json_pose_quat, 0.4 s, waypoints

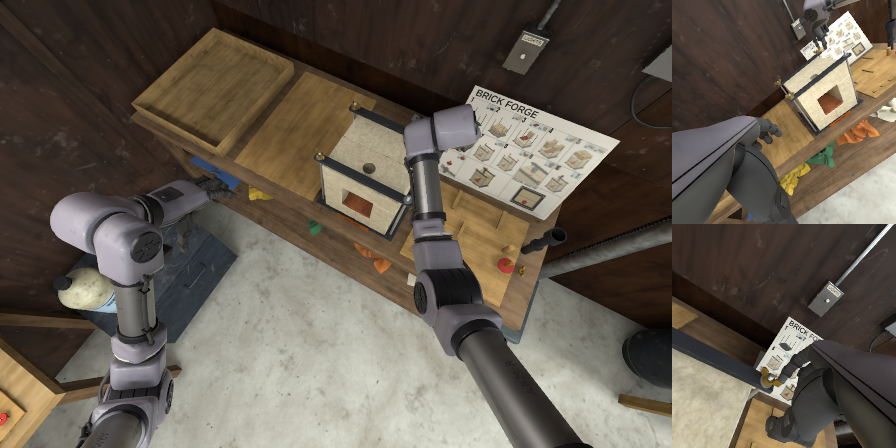R 681 -284 293, 1 0 -100, 76 -65 1, 26, tips 15 18 124, 23 75 126, 5 43 74, -11 40 66, -27 37 59. L 451 270 361, 0 0 -100, -86 50 0, 96, tips 15 25 117, 27 -118 116, 5 -119 117, -17 -119 114, -42 -113 95. Base. Head 0 68. Camera 217 0 934, 37 0 -93, 0 -100 0
{"right": {"position": [0.681, -0.284, 0.293], "rotation": [0.003, 0.908, 0.419, 0.003], "gripper": 0.026, "thumb": [0.015, 0.018, 0.124], "index": [0.023, 0.075, 0.126], "middle": [0.005, 0.043, 0.074], "ring": [-0.011, 0.040, 0.066], "little": [-0.027, 0.037, 0.059]}, "left": {"position": [0.451, 0.270, 0.361], "rotation": [0.002, -0.499, 0.867, 0.000], "gripper": 0.096, "thumb": [0.015, 0.025, 0.117], "index": [0.027, -0.118, 0.116], "middle": [0.005, -0.119, 0.117], "ring": [-0.017, -0.119, 0.114], "little": [-0.042, -0.113, 0.095]}, "base": [0.000, 0.000, 0.000], "head": [-0.001, 1.195]}

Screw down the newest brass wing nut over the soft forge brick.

{"right": {"position": [0.648, -0.302, 0.301], "rotation": [0.001, 0.917, 0.400, 0.005], "gripper": 0.021, "thumb": [0.015, 0.022, 0.124], "index": [0.023, 0.073, 0.125], "little": [-0.027, 0.038, 0.059]}, "left": {"position": [0.450, 0.270, 0.361], "index": [0.028, -0.119, 0.116], "middle": [0.005, -0.120, 0.118], "little": [-0.042, -0.114, 0.094]}}
